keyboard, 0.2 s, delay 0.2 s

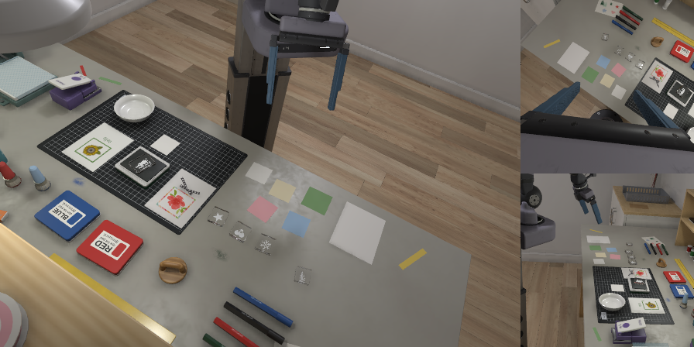R 154 459 597, 2 89 -45, -100 4 4, 128. Camera 696, 10 77 63, 99 -13 0

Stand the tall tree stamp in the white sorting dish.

> a13 f5 s3 i1 e2 j1 x14
